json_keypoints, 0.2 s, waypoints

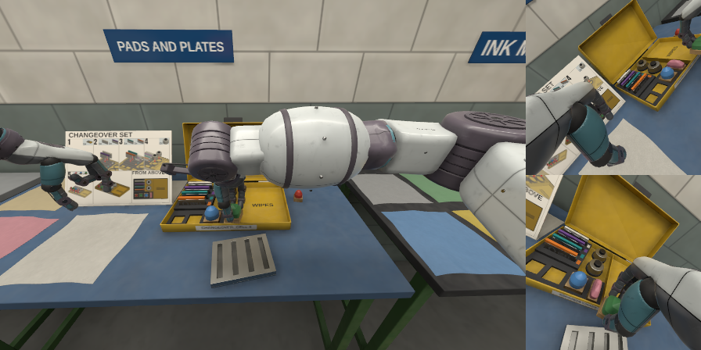R 664 89 965, 0 -1 -100, 99 -13 0, 34, tips 21 29 153, 30 84 154, 6 84 154. L 651 470 1026, 1 0 -100, -94 35 -1, 39, tips 21 -17 153, 21 -99 155, 8 -54 93. Base. Camera 257 0 1303, 88 0 -48, 0 -100 0
{"right": {"points": [664.3, 89.9, 1085.3, 637.0, 92.4, 965.4, 690.5, 85.2, 965.3], "thumb": [21.4, 29.3, 153.1], "index": [29.5, 83.6, 154.3], "middle": [5.6, 83.9, 154.1]}, "left": {"points": [650.2, 469.4, 1145.9, 623.6, 480.0, 1025.6, 679.3, 459.3, 1026.2], "thumb": [21.3, -16.8, 153.0], "index": [21.1, -98.8, 154.7], "middle": [8.4, -54.2, 92.5]}, "base": [0.0, 0.0, 0.000]}

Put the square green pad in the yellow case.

{"right": {"points": [679.3, 125.0, 1085.3, 660.4, 126.9, 965.3, 699.4, 123.0, 965.4], "thumb": [22.4, 40.6, 151.2], "index": [29.2, 75.4, 152.3], "middle": [5.8, 81.6, 153.6]}, "left": {"points": [650.3, 469.9, 1145.8, 623.5, 479.9, 1025.5, 679.6, 459.8, 1026.1], "thumb": [20.9, -16.6, 153.0], "index": [21.1, -99.0, 154.7], "middle": [8.4, -54.8, 92.4]}}
